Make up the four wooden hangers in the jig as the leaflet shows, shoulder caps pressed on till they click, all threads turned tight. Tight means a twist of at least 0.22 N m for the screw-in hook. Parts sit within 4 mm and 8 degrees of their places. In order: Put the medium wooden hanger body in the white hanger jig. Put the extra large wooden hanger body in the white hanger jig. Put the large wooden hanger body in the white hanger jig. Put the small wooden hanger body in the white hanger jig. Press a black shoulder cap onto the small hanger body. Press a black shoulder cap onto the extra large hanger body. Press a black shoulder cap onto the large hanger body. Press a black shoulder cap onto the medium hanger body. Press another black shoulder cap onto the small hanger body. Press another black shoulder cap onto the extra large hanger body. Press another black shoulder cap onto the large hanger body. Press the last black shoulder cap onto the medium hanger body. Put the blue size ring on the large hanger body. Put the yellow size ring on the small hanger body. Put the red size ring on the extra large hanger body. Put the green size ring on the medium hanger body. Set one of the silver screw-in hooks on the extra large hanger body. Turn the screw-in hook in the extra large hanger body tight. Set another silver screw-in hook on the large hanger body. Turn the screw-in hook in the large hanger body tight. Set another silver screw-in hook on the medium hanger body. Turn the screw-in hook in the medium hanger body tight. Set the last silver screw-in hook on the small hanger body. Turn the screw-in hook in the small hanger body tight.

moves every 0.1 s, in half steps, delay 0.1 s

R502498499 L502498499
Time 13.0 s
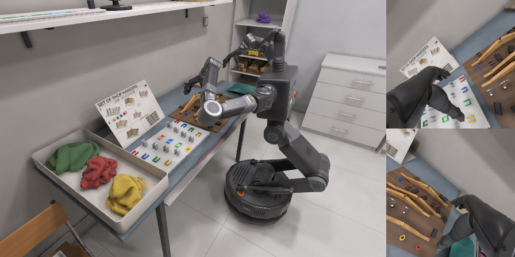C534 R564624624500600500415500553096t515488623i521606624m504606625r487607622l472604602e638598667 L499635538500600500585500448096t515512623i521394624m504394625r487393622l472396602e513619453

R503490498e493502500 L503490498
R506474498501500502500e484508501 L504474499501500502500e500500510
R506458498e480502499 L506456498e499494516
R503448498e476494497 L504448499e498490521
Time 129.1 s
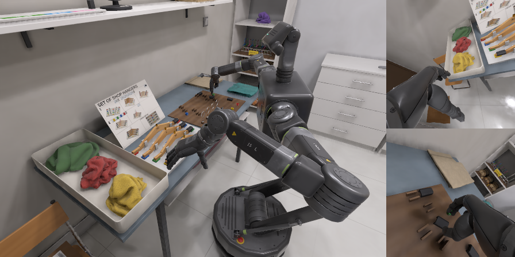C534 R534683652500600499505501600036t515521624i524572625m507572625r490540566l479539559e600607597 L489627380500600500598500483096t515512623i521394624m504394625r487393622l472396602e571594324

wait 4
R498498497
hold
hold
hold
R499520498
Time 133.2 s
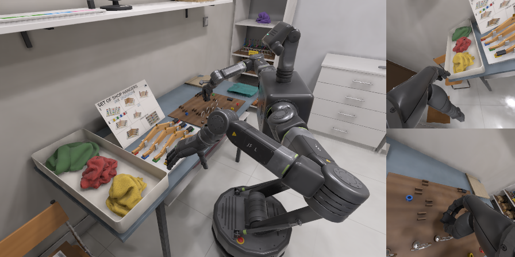C534 R518668585500600500458500591021t515529624i523565625m506565625r490542556l478542551e598606597 L489627380500600500598500483096t515512623i521394624m504394625r487393622l472396602e571594324

R470486394500480500500
R474490392497480499500
R474488392497480499500t500516496r500501500
R474488392500480500500e405508478
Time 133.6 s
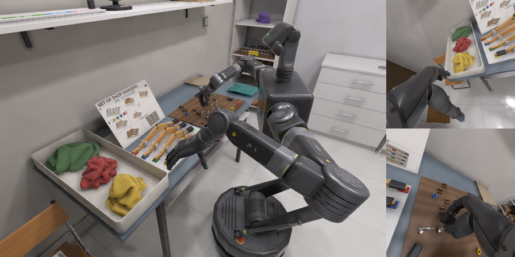C534 R512666562500600500445500584021t515529624i523565625m506565625r490542556l478542551e583608596 L489627380500600500598500483096t515512623i521394624m504394625r487393622l472396602e571594324

R474490392500480500500e398504468
R472490393500480500500e398504461
R472496393499480498500e398512451
R474506392499480498500e401516445
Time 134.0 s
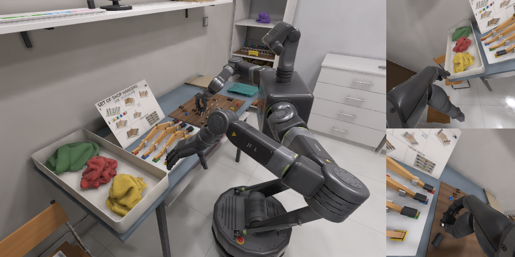C534 R507663539500600500434500575021t515529624i523565625m506565625r490543556l478542551e562610589 L489627380500600500598500483096t515512623i521394624m504394625r487393622l472396602e571594324

R477524399500480500500e413522441
R478546408498480501500e429532442
R484564431498480501500e454538454
R489574456498482501500e478540472
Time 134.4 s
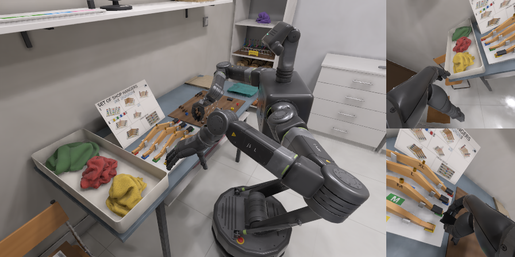C534 R501670516500600500422500563021t515529624i523565625m506565625r490543556l478542551e541617575 L489627380500600500598500483096t515512623i521394624m504394625r487393622l472396602e571594324

R495566482498486501500e495532486
R499554496
R503532501500496500500
R501512502
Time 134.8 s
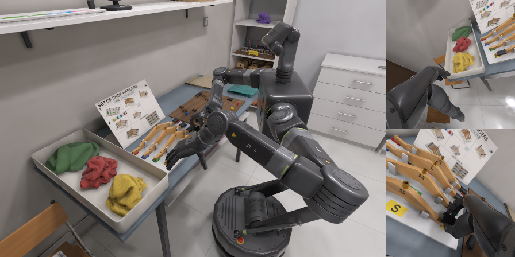C534 R500682512500600500418500557021t515529624i523565625m506565625r490543556l478542551e540622573 L489627380500600500598500483096t515512623i521394624m504394625r487393622l472396602e570594324

hold
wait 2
R501500502
hold
R501504502500498500500
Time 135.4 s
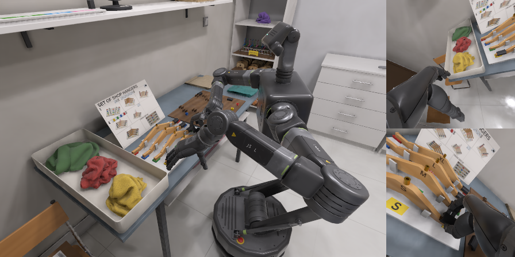C534 R500684511500600500417500556021t515529624i523565625m506565625r490543556l478542551e540623573 L489627380500600500598500483096t515512623i521394624m504394625r487393622l472396602e571594324

R500508500500496500500
R500510500500496500500
R501510502
R499510503
